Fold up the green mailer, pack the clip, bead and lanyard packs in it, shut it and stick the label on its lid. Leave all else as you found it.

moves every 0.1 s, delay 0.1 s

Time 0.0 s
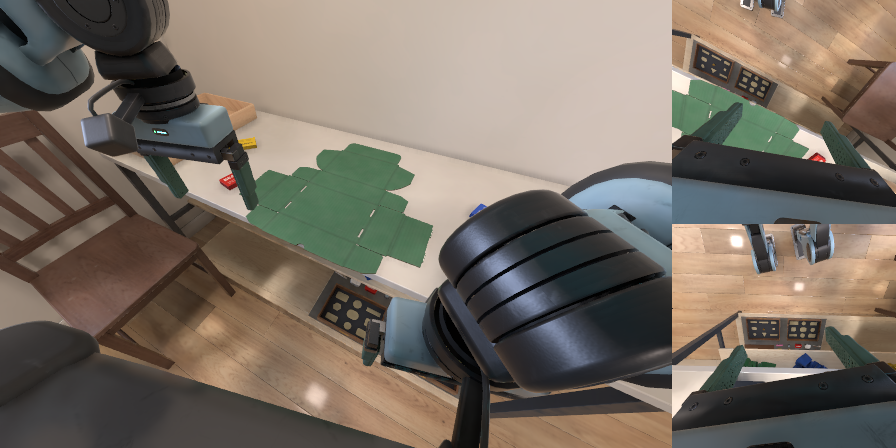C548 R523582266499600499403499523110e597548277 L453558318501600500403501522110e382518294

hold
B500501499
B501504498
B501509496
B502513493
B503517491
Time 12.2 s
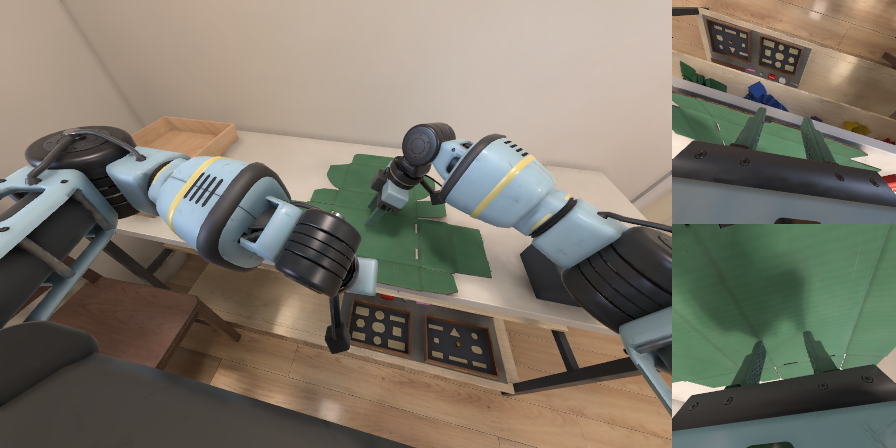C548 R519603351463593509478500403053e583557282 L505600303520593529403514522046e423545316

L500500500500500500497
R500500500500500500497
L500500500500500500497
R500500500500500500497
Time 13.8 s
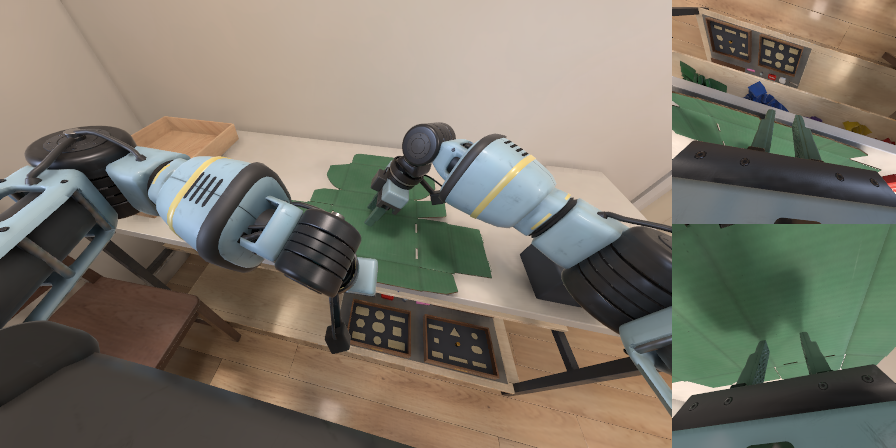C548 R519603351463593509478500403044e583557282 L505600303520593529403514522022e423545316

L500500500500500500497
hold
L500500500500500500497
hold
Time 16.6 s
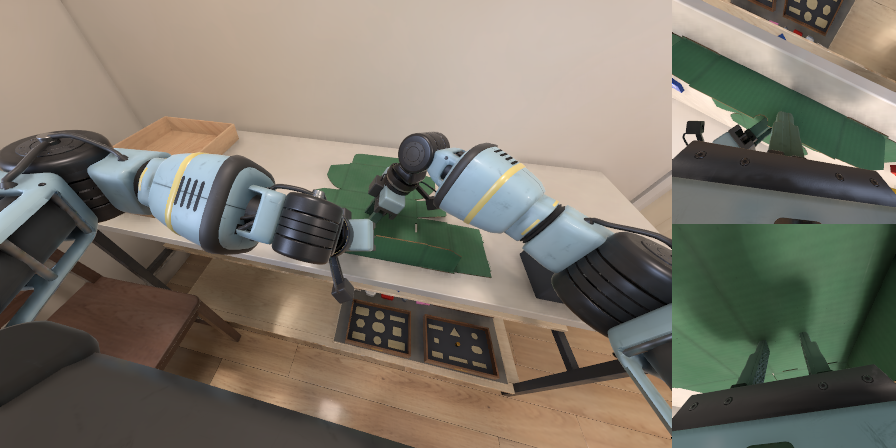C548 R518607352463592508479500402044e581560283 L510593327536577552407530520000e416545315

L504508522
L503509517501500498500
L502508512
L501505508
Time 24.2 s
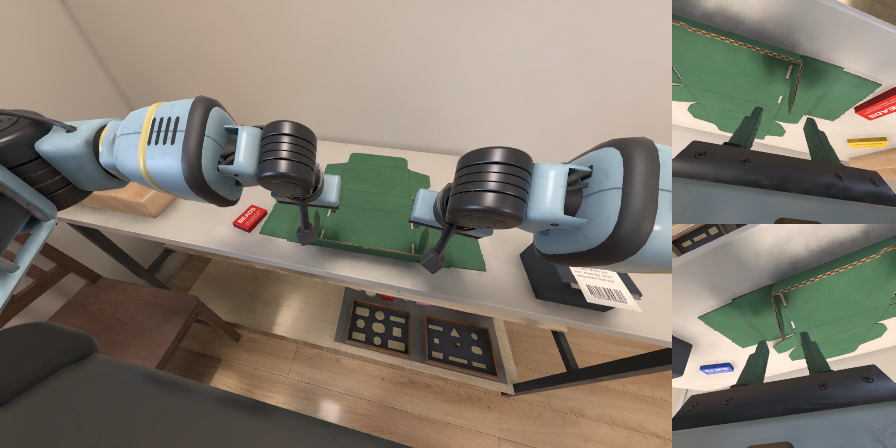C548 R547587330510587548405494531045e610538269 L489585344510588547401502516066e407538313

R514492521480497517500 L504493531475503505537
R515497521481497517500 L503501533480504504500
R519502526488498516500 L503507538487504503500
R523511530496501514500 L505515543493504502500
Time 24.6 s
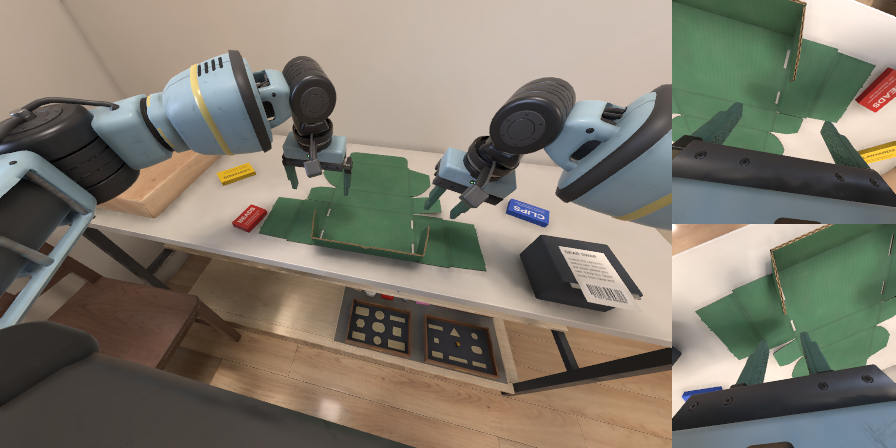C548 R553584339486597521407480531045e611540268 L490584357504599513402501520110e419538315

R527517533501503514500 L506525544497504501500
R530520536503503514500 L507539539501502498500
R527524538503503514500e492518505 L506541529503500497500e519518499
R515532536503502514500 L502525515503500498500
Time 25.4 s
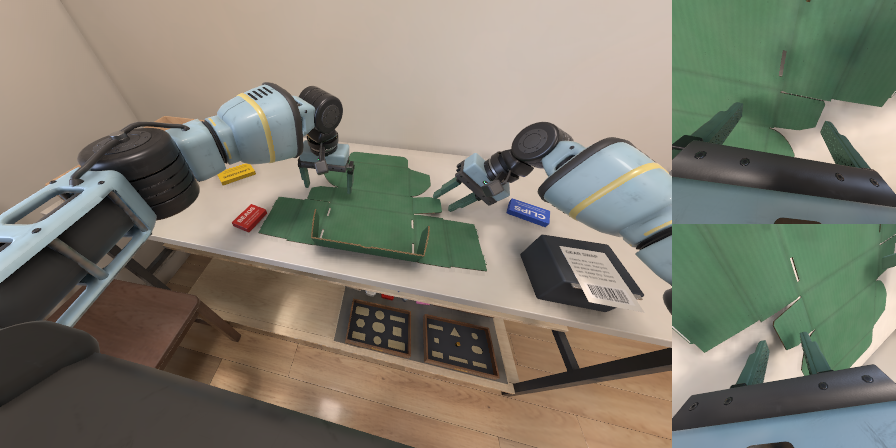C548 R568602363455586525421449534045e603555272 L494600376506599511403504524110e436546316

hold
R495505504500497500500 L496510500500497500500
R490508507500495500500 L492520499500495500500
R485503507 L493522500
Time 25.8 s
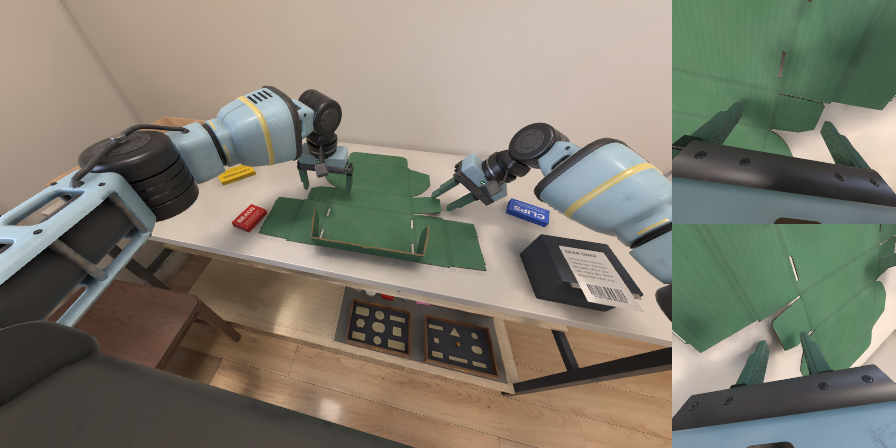C548 R567603364454586524420449532045e602555273 L493603376506599511402503521110e435546317

R484495505 L497516500500499500497
R486489503 L501509499
R487486503 L502509499500500500497
R485485504 L503509499500500500497
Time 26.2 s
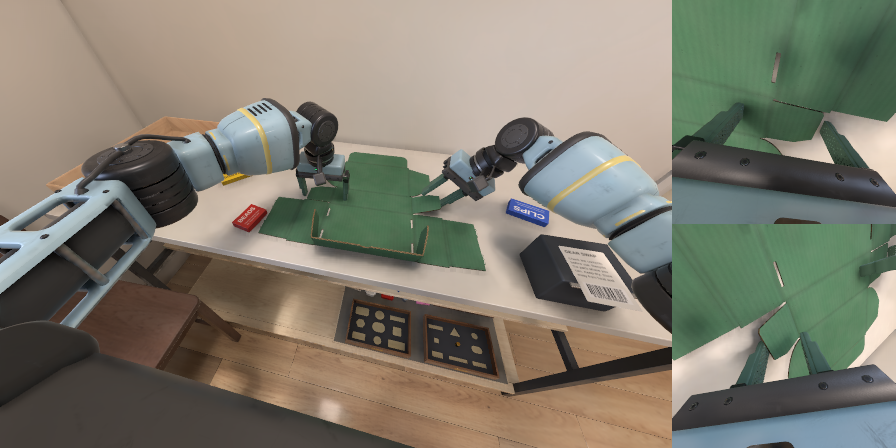C548 R561601366454586524420449531045e597555276 L492607377506599511402504520107e434550317

R483485504
R482486504 L502509499499500500497
R479487505
R478490506 L502509499499500501497
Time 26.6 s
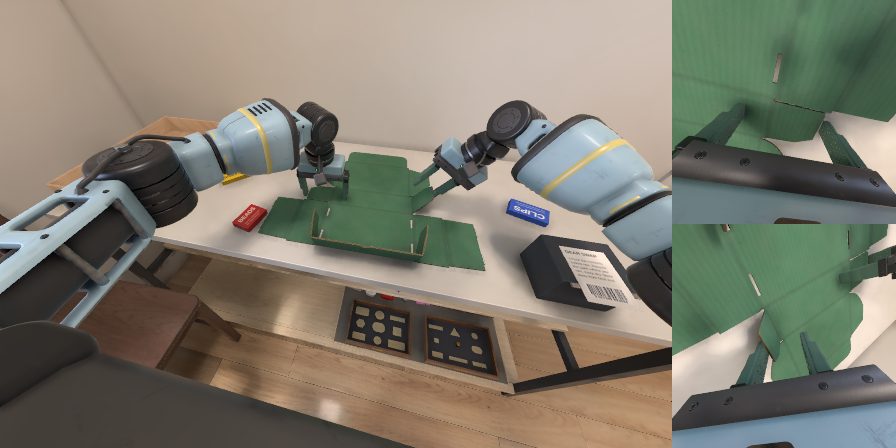C548 R553594367454586524420449530045e594552278 L492607377506599511402504519104e434550317

R477494506e487492507
R477499506 L502508499500500504497
R476504506 L502506499501500507500
R478511505 L502504499502500512500
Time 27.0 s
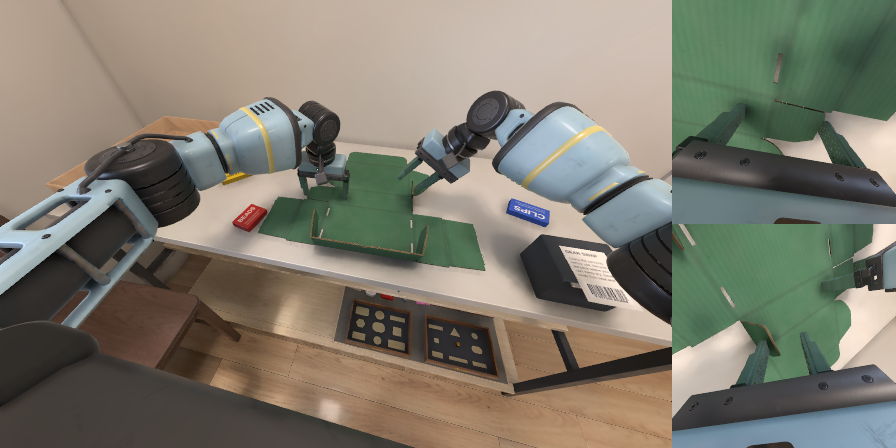C548 R543592369454586524420449530045e589549282 L492606377504599512402501519103e435549317

R481516505 L503502499503500515500
R486518504 L503501499503500517497
R490519503 L504500499503500518497
R494517502 L504499499504500518497
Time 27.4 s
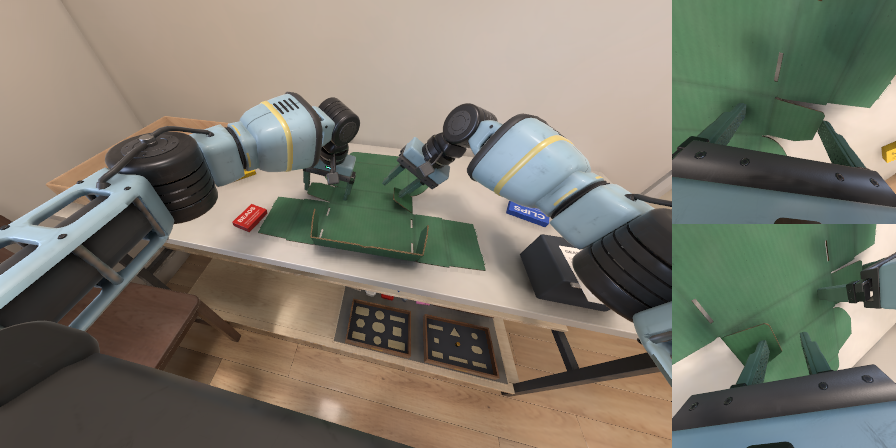C548 R536598371454586524420449530044e582551284 L493604376485598515404482519101e444546316

R498515502 L505499499504500518497
R500508501 L505499499503500518497
R501502501 L505499499503500516497
R502492500 L502499499501500505497
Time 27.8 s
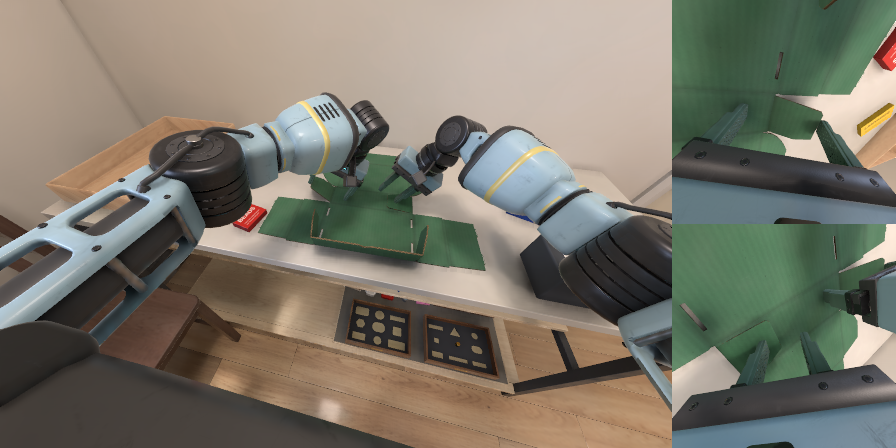C548 R534602371454586524420449530044e580554284 L494601376462590520411458518096e458545313

R505483500 L498500500498500492505e480493506
R511478498 L494496501496500481500
R519479496 L493491502494500474497
R526485495 L484490509489496465500
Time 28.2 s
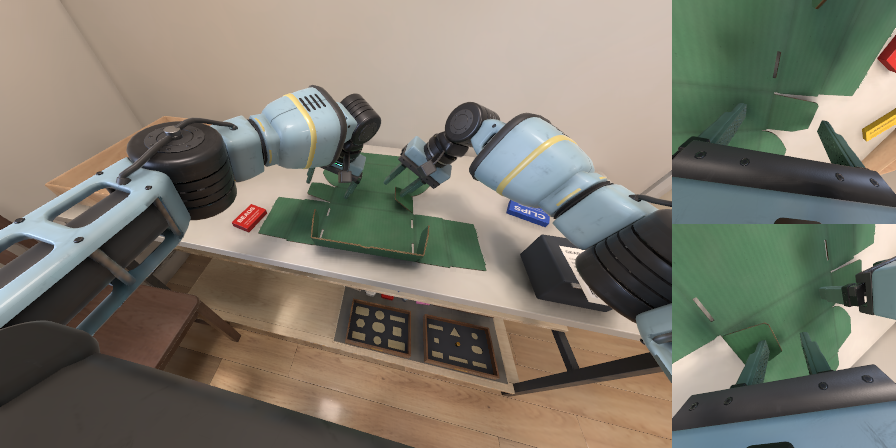C548 R538595370454586524420449530045e583551283 L493600376476596517406473519099e453543314

R527492493500500499536 L477494514484494459497
R517498487503500492500e527494489 L479503513489493461500
R506502480506500485500e530490486 L487509508496492468497
R501503475507500482539 L492510505499492472500
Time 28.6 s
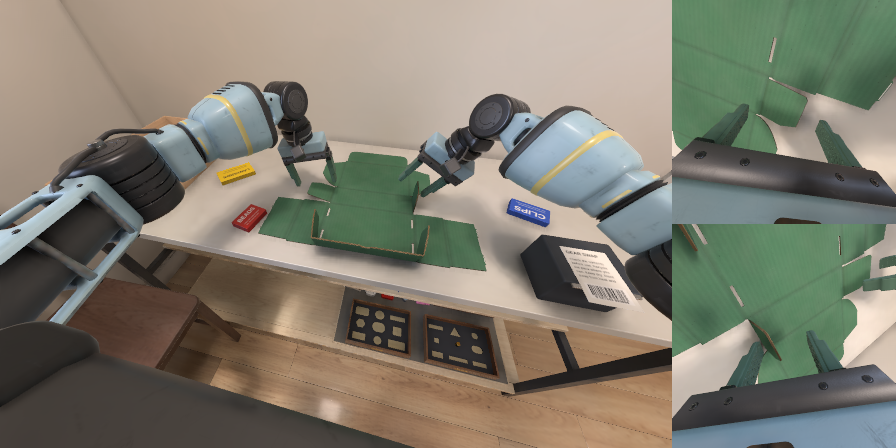C548 R547592366461588527416455529069e593549279 L485598381530595501405530510091e429548316

R501505471508500480500 L494507504500493480497
R499508465510499478500 L496505502500496490500
R498510459512499477500 L500501500500499497497
R498514454513498476500
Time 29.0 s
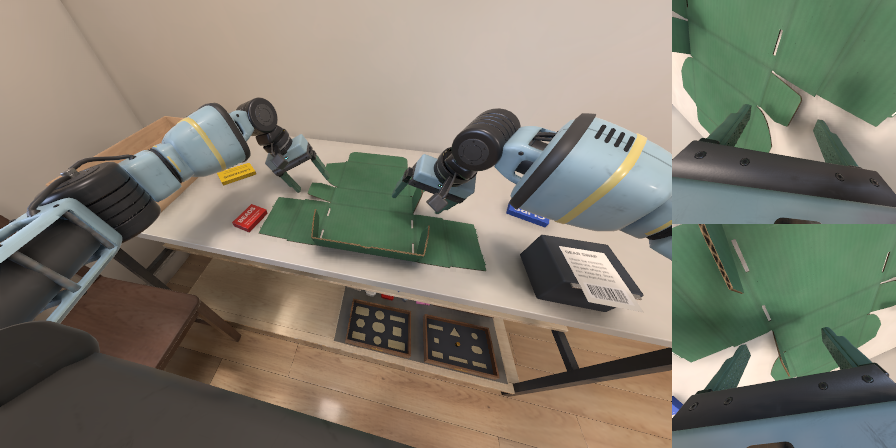C548 R547596350493591541404482523100e605544272 L483600382552585505414552503085e416557314

R496514455513498478500e507494495 L501502500500501501497
R496508472508499487500
L501501501500500500497
hold
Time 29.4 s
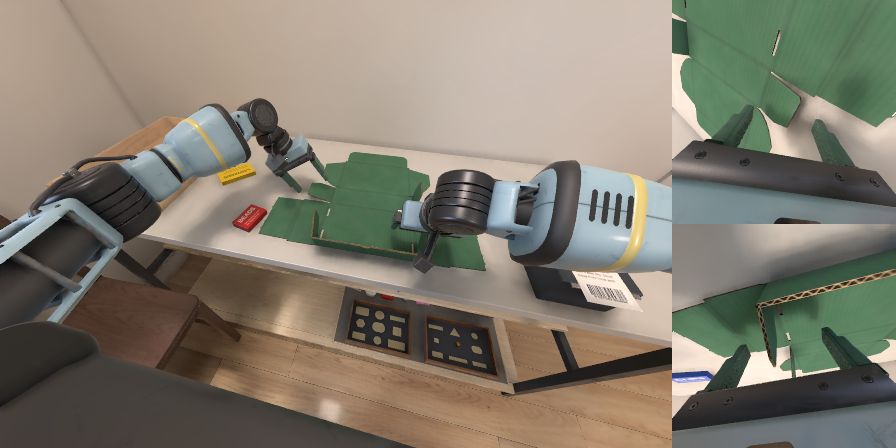C548 R545599337511584553402500520100e607542271 L483601382551586504414551503079e417557314

R500501500 L500500500500500500497
hold
L500500500500500500497
hold
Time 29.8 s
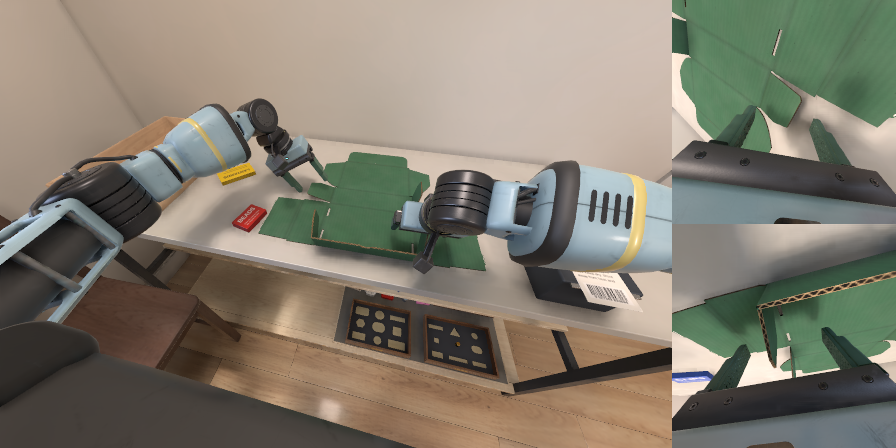C548 R545599337511585552402500520100e607542271 L483601382551586504414551503073e417557314

L500500500500500500497
hold
L500500500500500500497
hold
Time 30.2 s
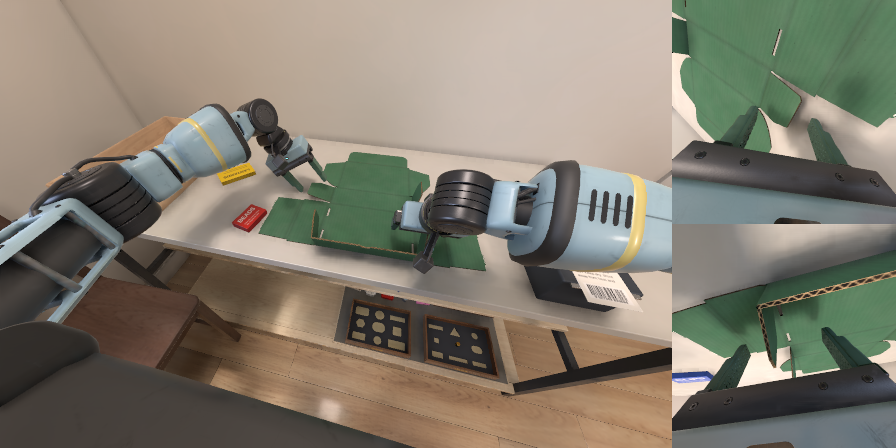C548 R545599337510585552402500520100e607542271 L483601382551586504414551503067e417557314

L500500500500500500497
hold
L500500500500500500497
R500503501 L500500500500500500480
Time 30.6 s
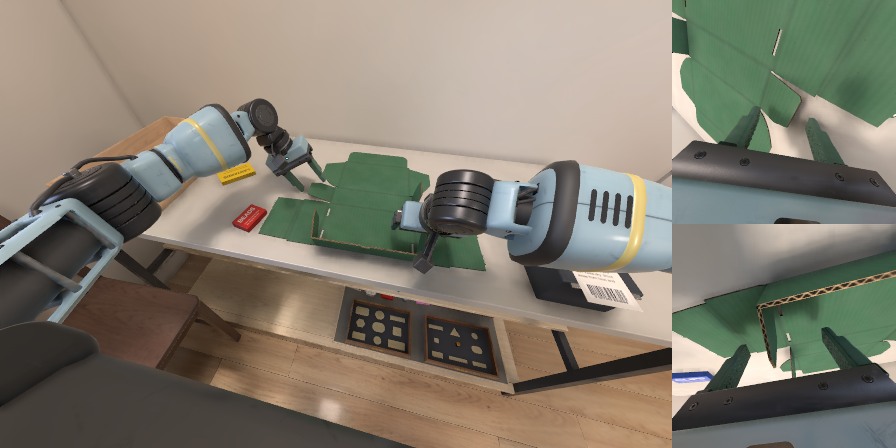C548 R545599337510585552402500520100e607542271 L483601382551586504414551503061e417557314

R499510502
R500515505 L500502500
R501513510 L500507501
R502509513 L503506500
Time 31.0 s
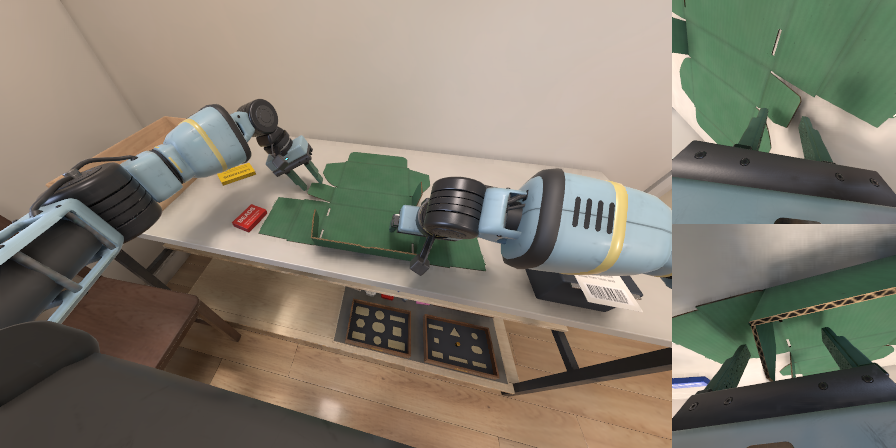C548 R545604339510585552402500520100e606545271 L483601382551586504414551503044e417557314

R502505513 L510500498
R503506512 L514492497e506493503
R503508511 L514487498
R502511509 L513485498
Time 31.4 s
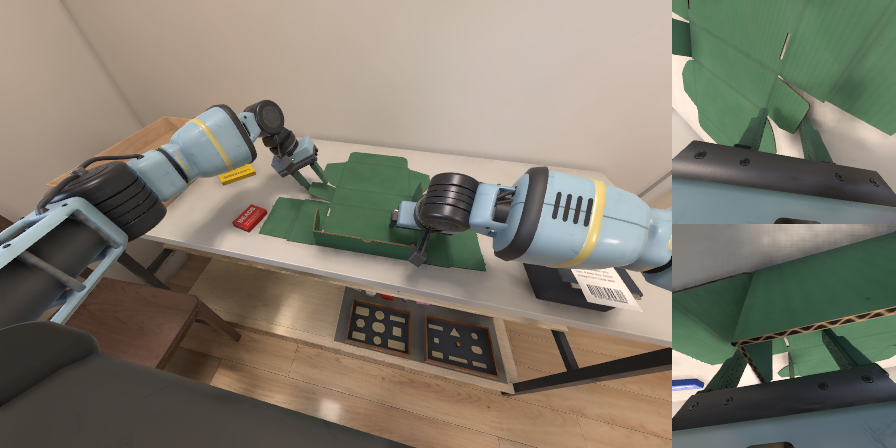C548 R547606345510585552402500520100e604547273 L488600382551586504414551503044e419555314

R501514504 L515485497
R500514500 L517485497
R501514500 L521486497
L523489497
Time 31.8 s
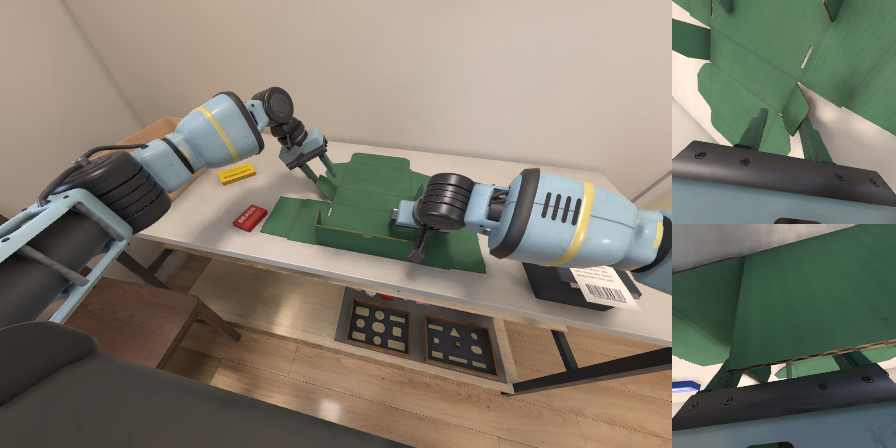C548 R547607347510585552402500520100e603548274 L495593380551586504414551503044e423552316

L523492497
L524496497
L525501496
L524507496
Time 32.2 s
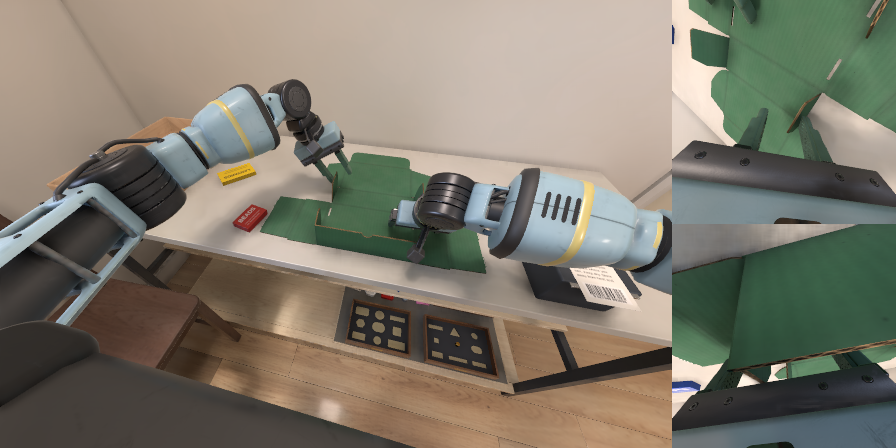C548 R547607347510585552402500520100e603548274 L505591378551586504414551503044e430551317

L521513497
L518516498
L513519499e509505500
Re500503500 L509519500
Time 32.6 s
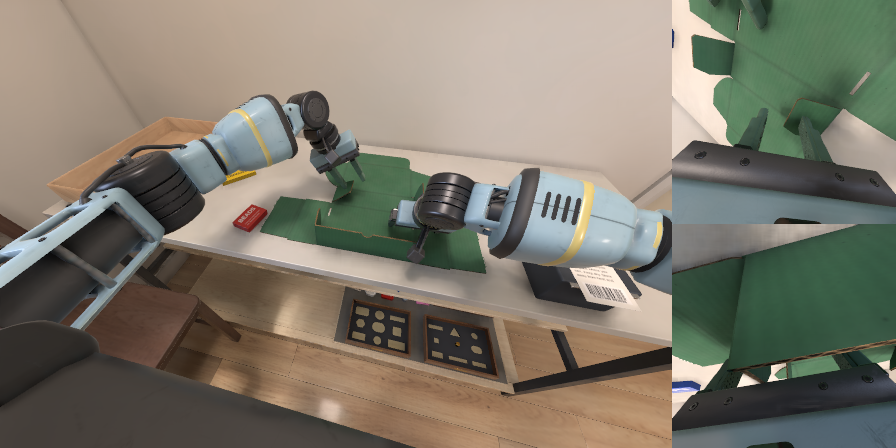C548 R547607347510585552402500520100e603548274 L513596377551586504414551503044e435553316

L505516501
L503512501
L501507501
L499499501
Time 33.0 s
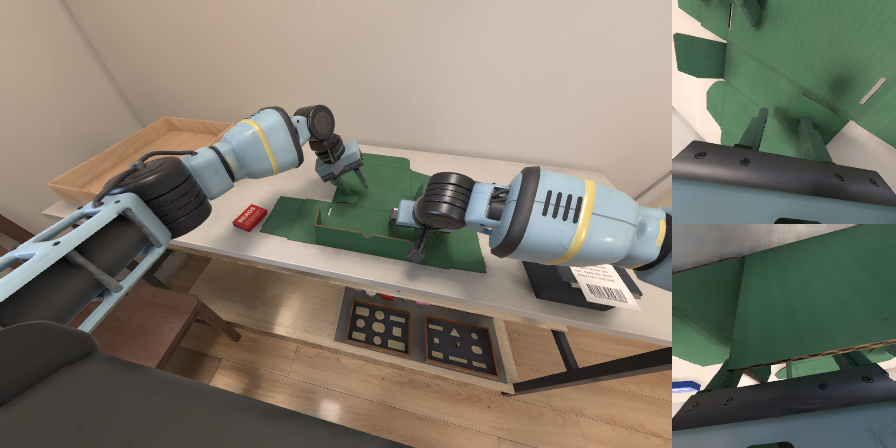C548 R547607347510585552402500520100e603547274 L515601376551586504414551503044e437555316

L497489502
L492481503
L485479505
L478483506
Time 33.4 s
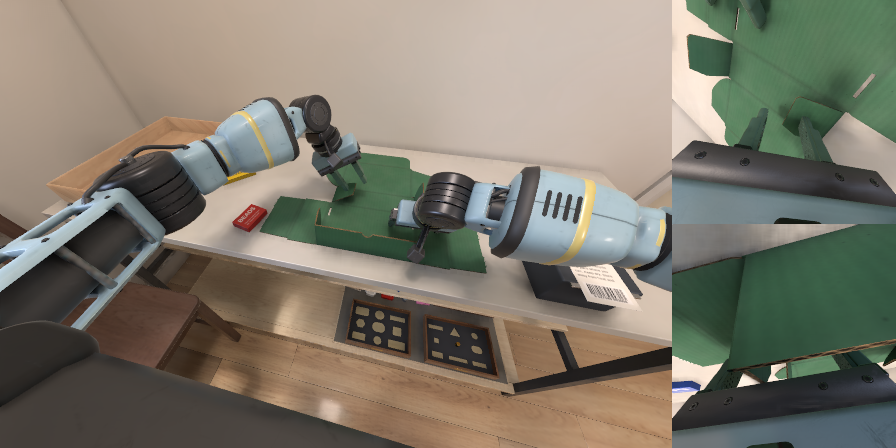C548 R547607347510585552402500520100e603547274 L511594377551586504414551503044e434552316

L474489507
L475500508501502507496
L481514510503506522500
L487518512507509533488
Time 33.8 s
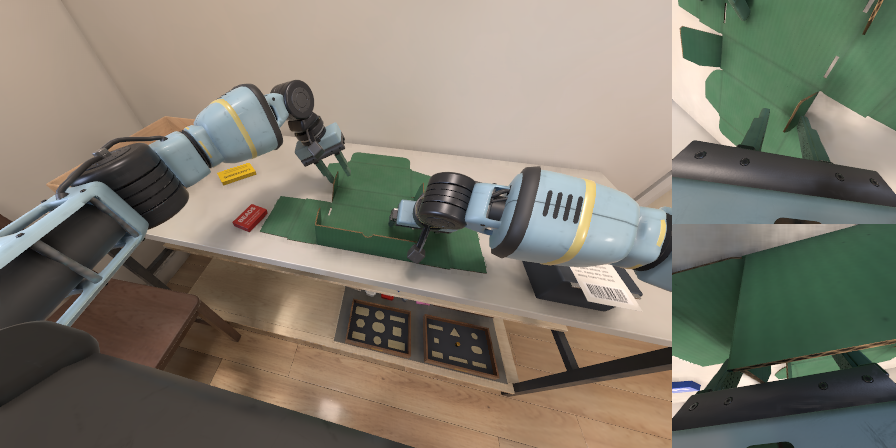C548 R547607347510585552402500520100e604547274 L501592379544590504410544506040e430551317

L492511512510509535500
L494503511510507527486
L498500508506504514500
hold
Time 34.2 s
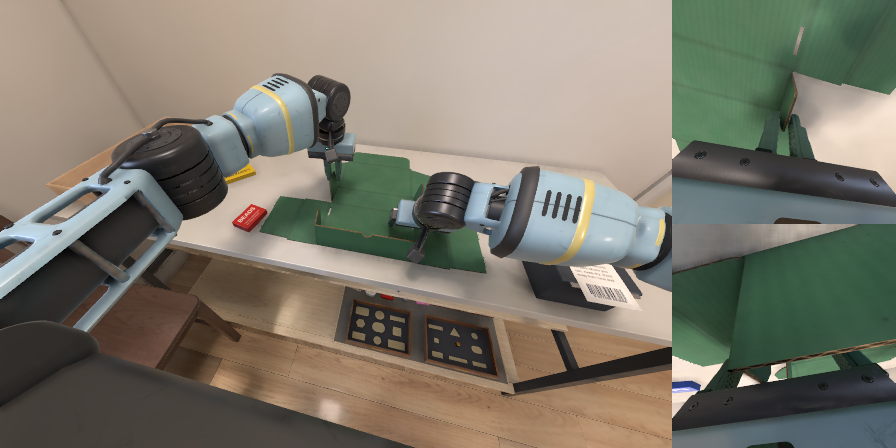C548 R547607347510585552402500520100e603547274 L498597383505599513402502520014e447544316

L501501503500500501500
hold
hold
hold
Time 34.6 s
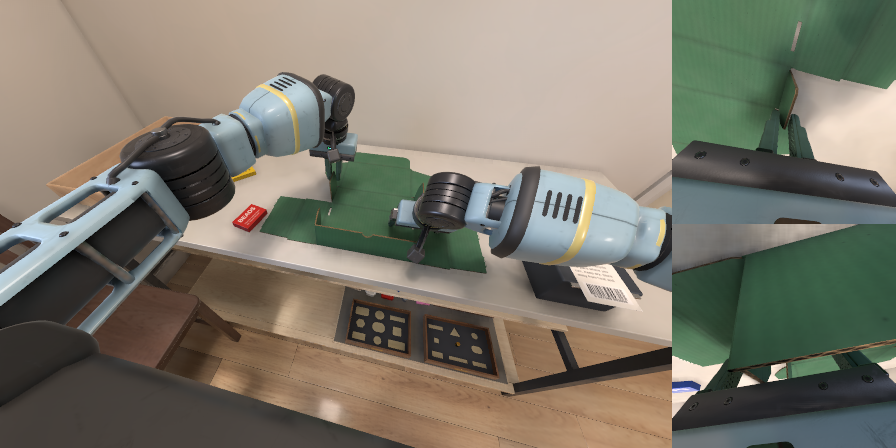C548 R547607347510585552402500520100e603547274 L498597384503599514402500520014e451544315

hold
hold
L501503502
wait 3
L504501501500500500497
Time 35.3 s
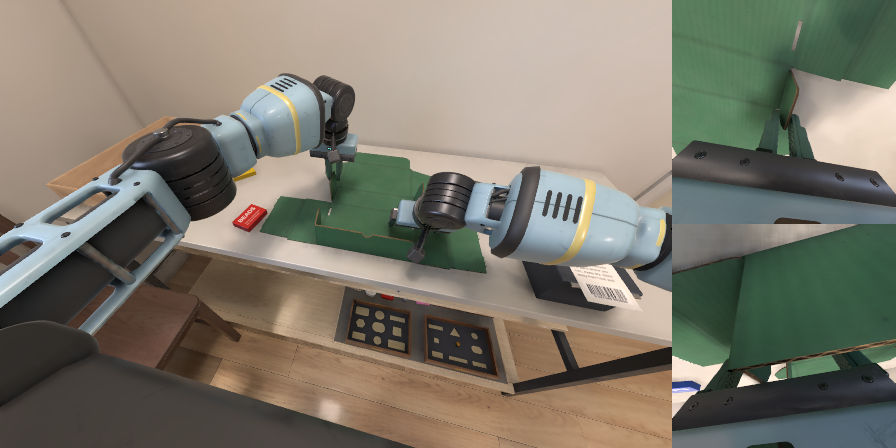C548 R547607346510585552402500520100e603547274 L498597384503599514402500520014e451544315

L506501500500501500500
L505501500500501500497
hold
L501501501500500500497
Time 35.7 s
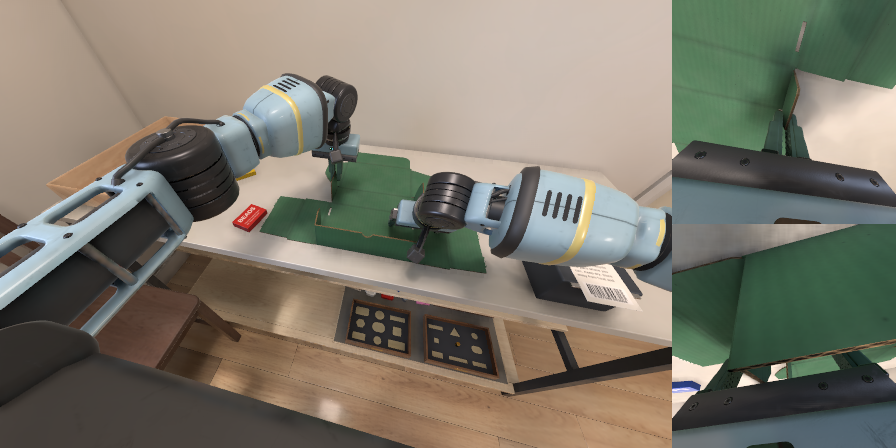C548 R547607347510585552402500520100e603547274 L500597384503599514402500521006e452544315

hold
hold
hold
L500498499501500500500e490495501
L499494494503500499507
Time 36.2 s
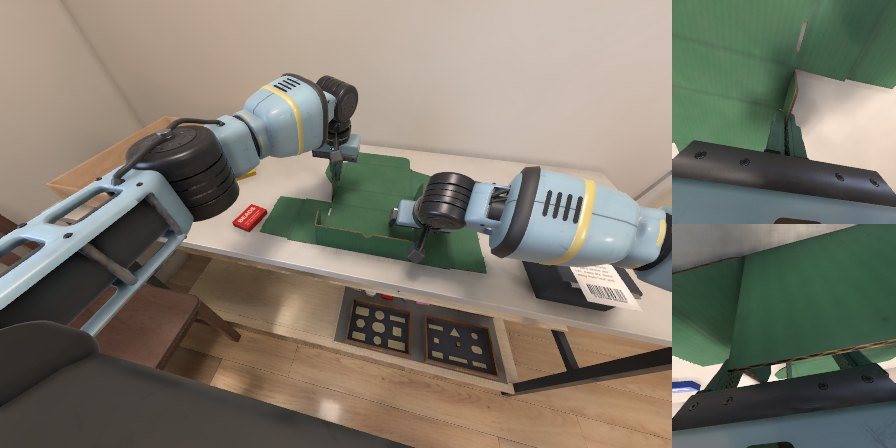C548 R547607346510585552402500520100e603547274 L500597384503599515402500521003e451543315

L498490488505500498500
L497489482507500498500
L497490478508500498500
L497492474508500497500
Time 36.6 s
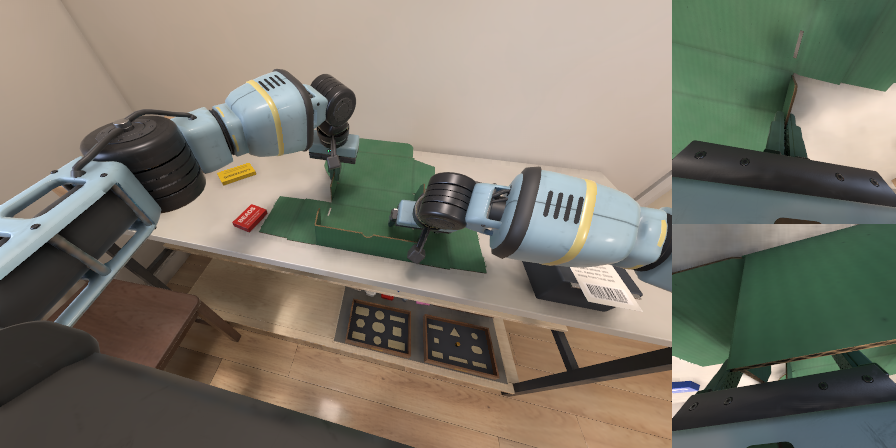C548 R547607346510585552402499519100e604547274 L499593379504597524402499521003e438542317

L497497472508501497500
L497501472508502497500e469498497
L498507474507502498500
L499510476506502498500
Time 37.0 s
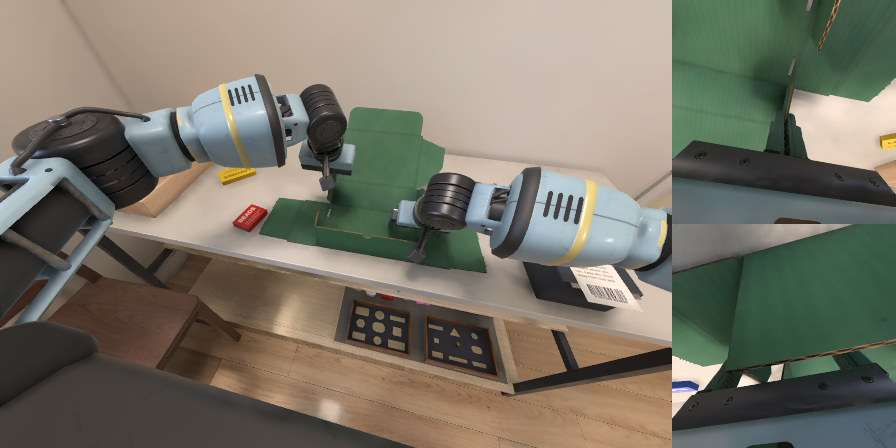C548 R547607346510585552402500519100e604547274 L496591369507592539402499520003e423540316

L499513479505502498500
L500515482505502498500
L500515486504501499500
L501514490502501499500
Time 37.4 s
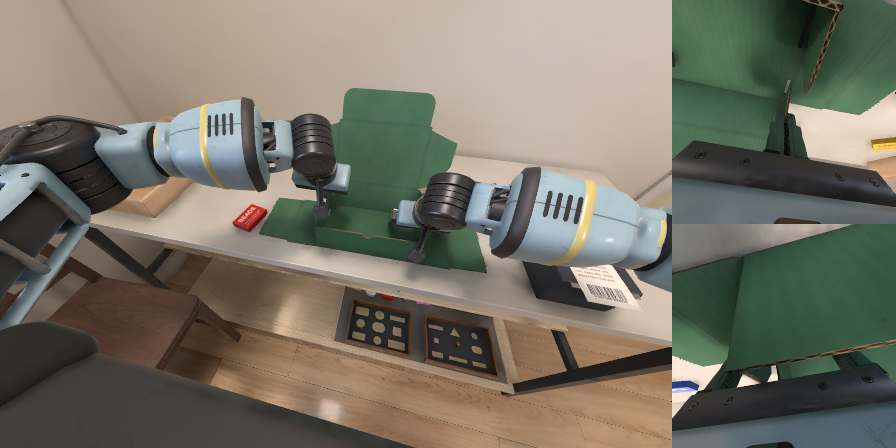C548 R547607347510585552402500519100e604547274 L494593360510586549402500520003e415542315

L501511495
L502508498499502500500
hold
hold
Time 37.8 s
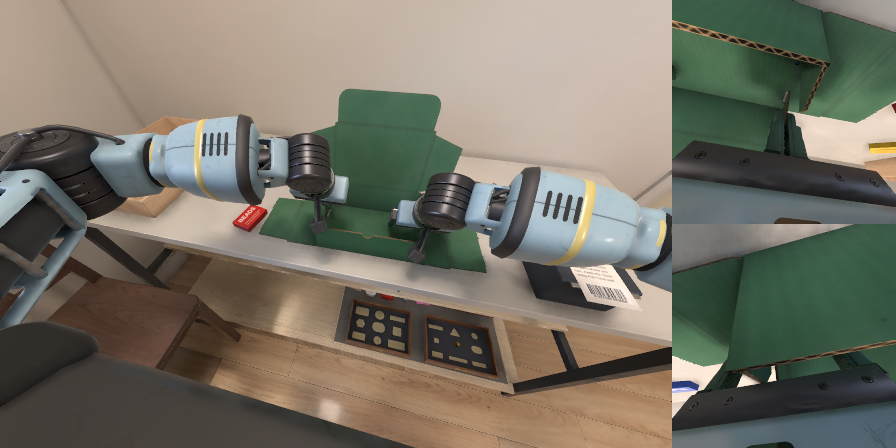C548 R547607347510585552402500519100e604547274 L494596358511585552402500520003e413544315

L502509498492501502500
L501513495486501503500
L501512496489501502500
Le504499501
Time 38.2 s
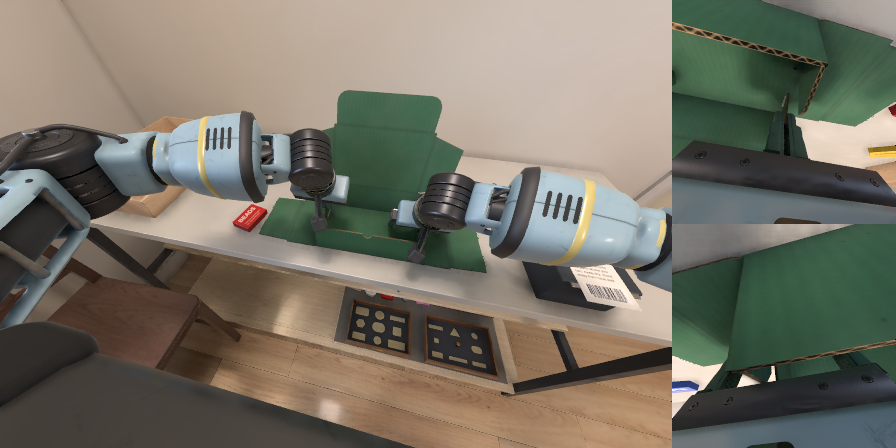C548 R547607347510585552402500519100e604547274 L493598356509590543402500520004e415544315

hold
hold
R502506497503501499500 L502506501500501500490
R502499495505501499460 L502507500502501499500
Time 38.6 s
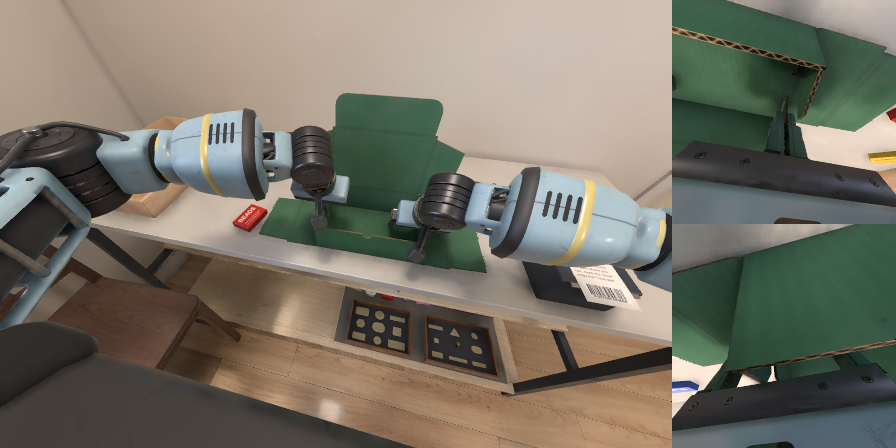C548 R547607347510585552402500519100e604547274 L494598356509590542402500520003e415543315

R501498496505500499460 L502506500502501499500
R500500498503500499460
R500502499501501500460
R500502500501501500460
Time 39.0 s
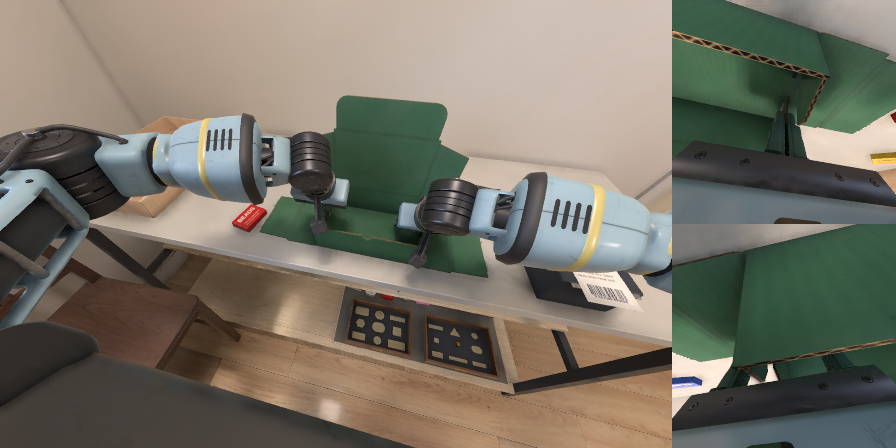C548 R547606345511582556402500519071e605547272 L494599355510589544402501521002e414544314

R500502500501500500460
R500502500501500500460
R501503499500500500472
hold
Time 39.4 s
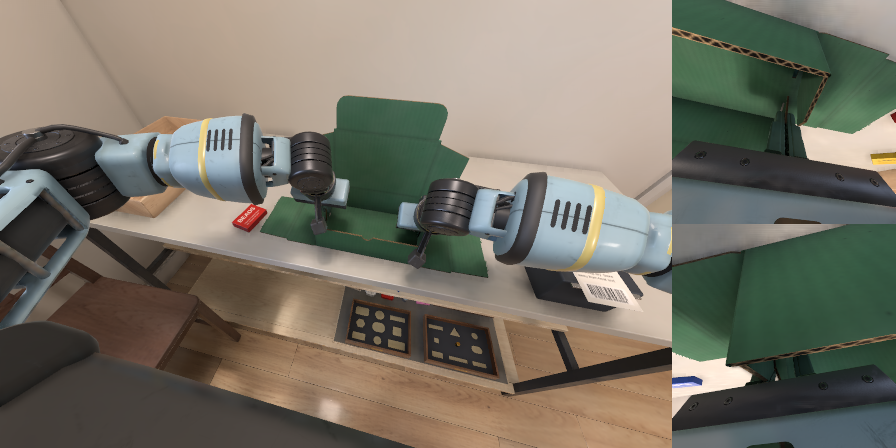C548 R547605345511582556402500520007e605547272 L494599355510589544402501521002e414544314

R497503500501499500500
L501504501500501501528
hold
hold
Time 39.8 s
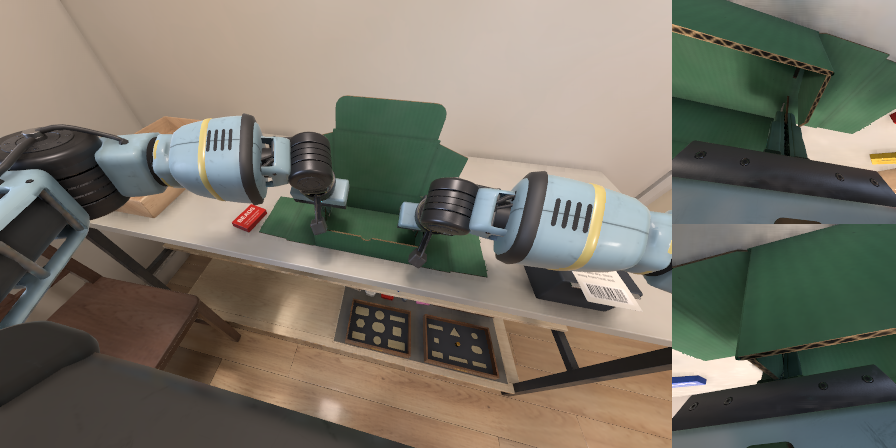C548 R547605345512582555402500521003e605546273 L494599355510589545402500521010e414544314

hold
L499496499500500500470
L496475493
L490454488498499498500
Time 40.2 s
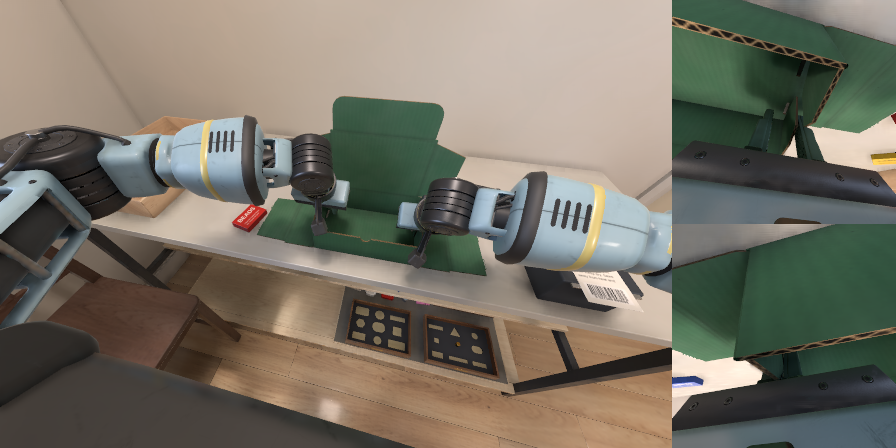C548 R547605345511582556402500520002e605546272 L493598354509589544402500521023e413542314

L471455492492496489500e459482486
L451470501485492480500
L440488512481492476500
R500503500501500500500 L439501519481495477500
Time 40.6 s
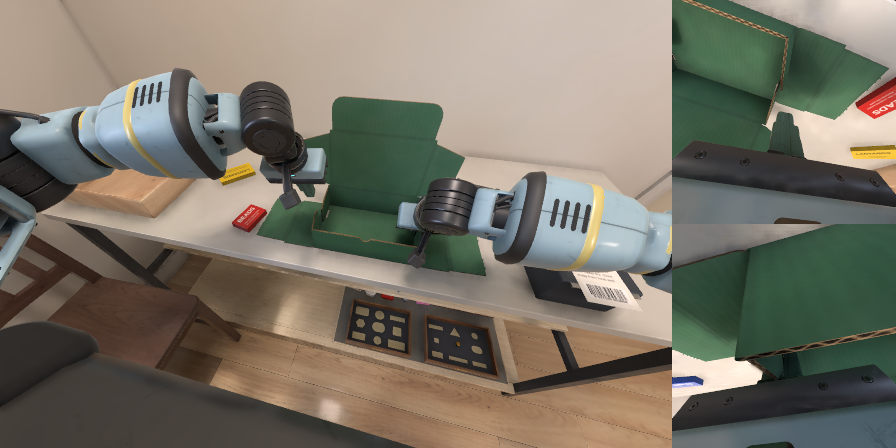C548 R547606345511582556402500520002e604547273 L482582352521591535403517514000e398538309

R501503500502500503500 L449513518486497483500
R501503500502500506500 L460522514492498489500
R502503500503500508500 L469527510496498493500
R502503500502500508500 L474529508498498494500e487509488
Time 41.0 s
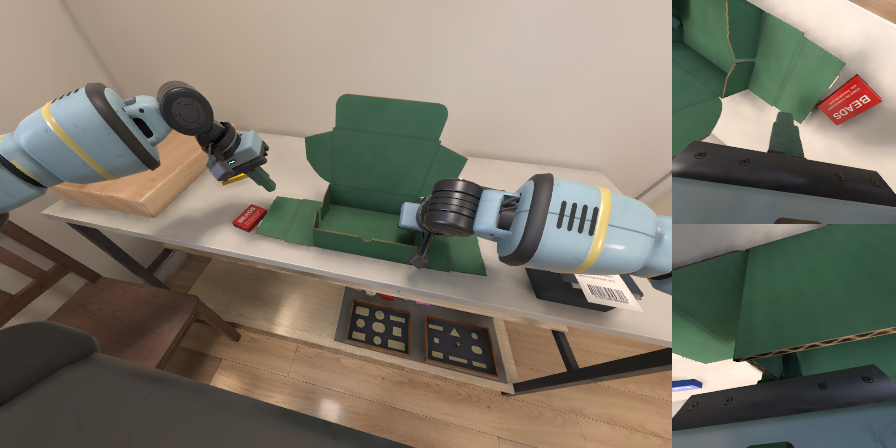C548 R547605345506582557402494519002e608548270 L458588360545588518411545502000e379547296

R501503500502500507500 L485532505
R501503500502500505500 L496532502
L501522500
hold
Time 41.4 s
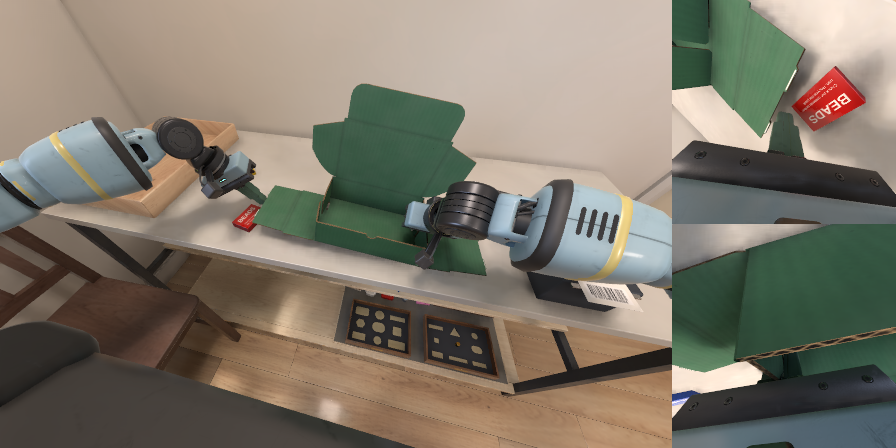C548 R547605345499581558403486519002e610549268 L453599361548586517413549501000e377550294

hold
L500500500499500500500
hold
L501500500500500500500
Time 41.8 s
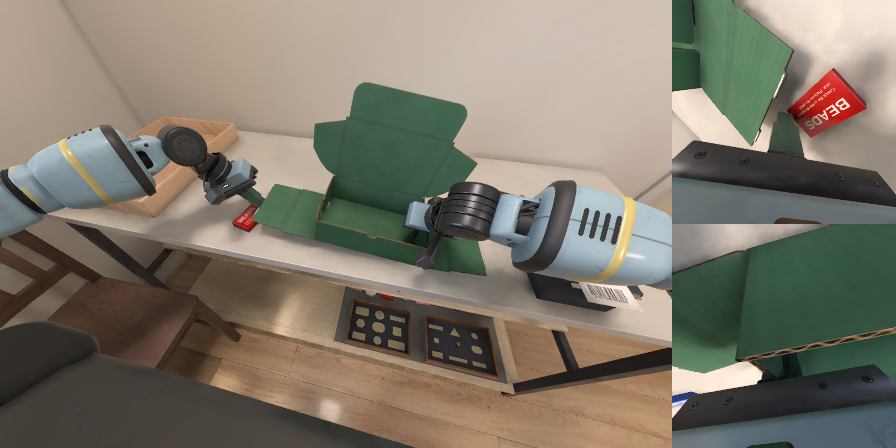C548 R547605345499581558403485519002e610549268 L453601361548586517413549500000e377551294

hold
L501498500
L506492497500500501500
R500504500 L512483494500501500500
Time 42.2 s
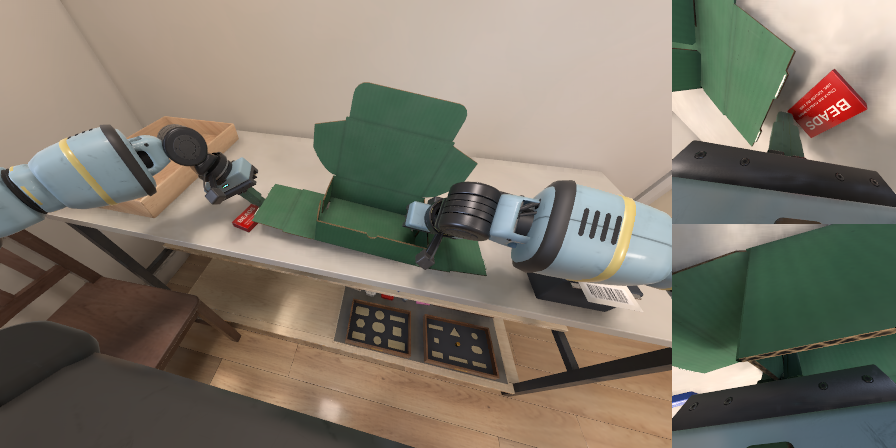C548 R547605345499581558403485519002e610549268 L453600361548586517413549500000e377551294

L517472494498501492500
L520465495496500482500
L523468495496500476500
R498504500500500499500 L523475496496501476500e496507495
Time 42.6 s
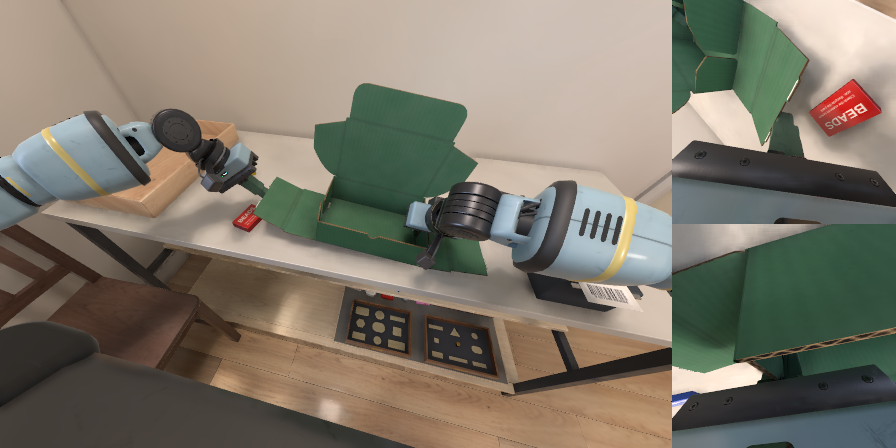C548 R548605345499581558403485519003e611549268 L460588359562577514422562499000e376551293

R498504500500500497500 L522483496499503482500e500506499
R498504500499500495500 L522491497503505488500e503506502
R498504500499500495500 L525502495506507494500
R498504500499500494500e492495507 L528509495507506497514
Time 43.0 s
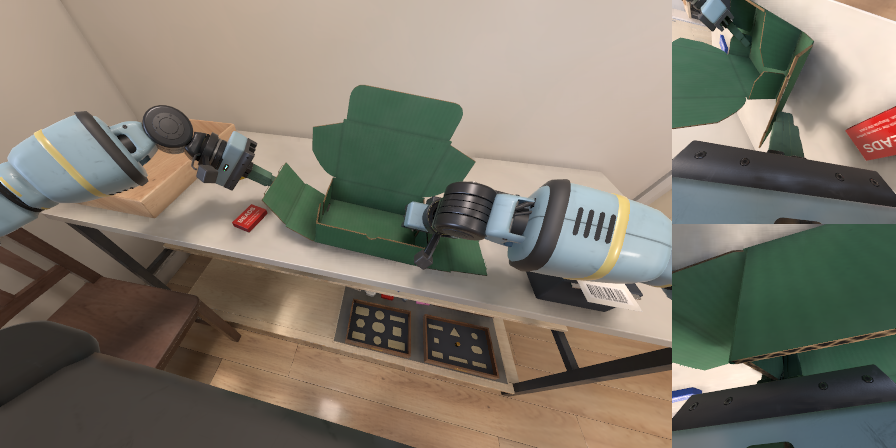C548 R547605345503581558403490520003e609549269 L468581357578562511438578502000e376552293

R498504500499500494500 L526513495505504497500
R499504500499499494500 L523515495502502497536
R499504500499499497500 L523508496501501499500
L526500495501501501538
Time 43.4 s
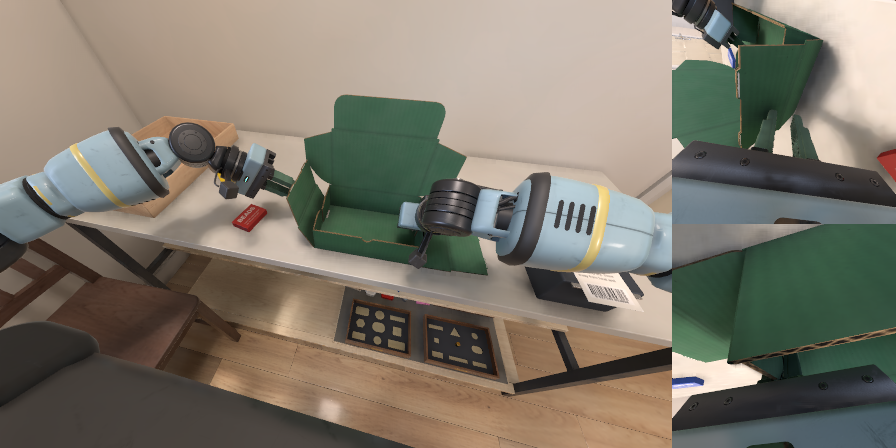C548 R547605345511582556402500520002e605546272 L479586355581557510442581511028e380556295

L529497495501500502500
L528500495501500503516e516493513
L524504496502499506500
L519509497503498510500
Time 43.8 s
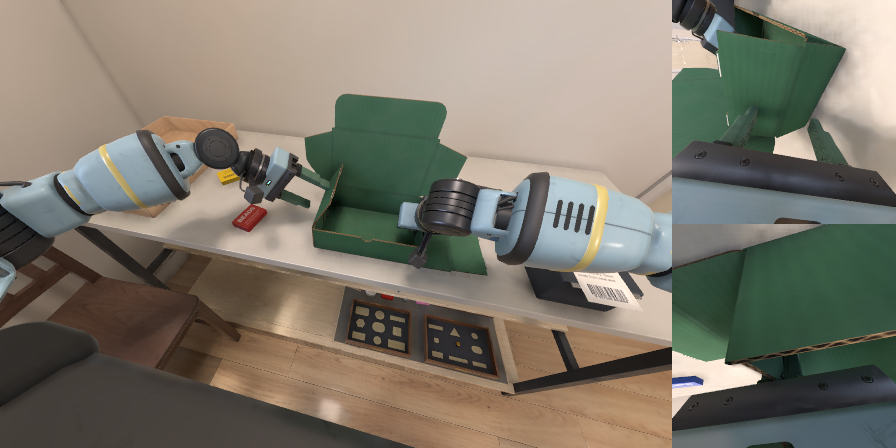C548 R547605345510582557402499520002e605546272 L490586352580559510440579513071e386556300

L513513497505498515500
L507515499507497519494
L503515500509496521500
L500514501510496522487
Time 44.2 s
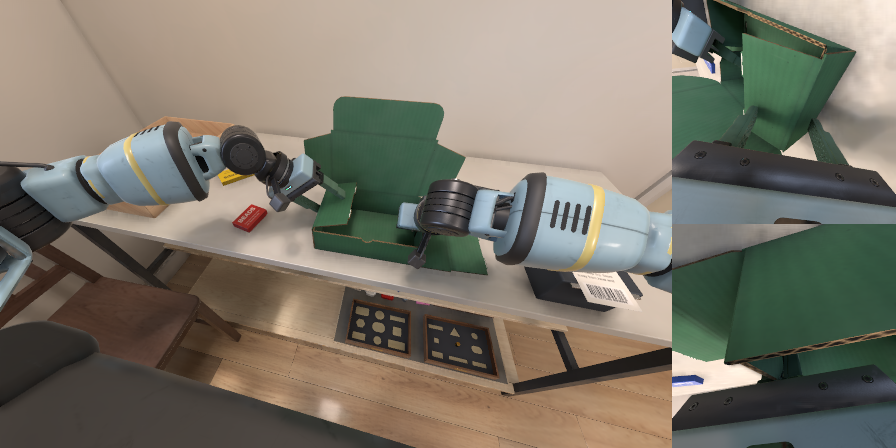C548 R547606345511582556402500520002e605546273 L496591351563575519423561516066e395549307

L498513501510497520500
L498513501510497518490
L496512502510497518500e520489509
L497512501509498517503e522490509
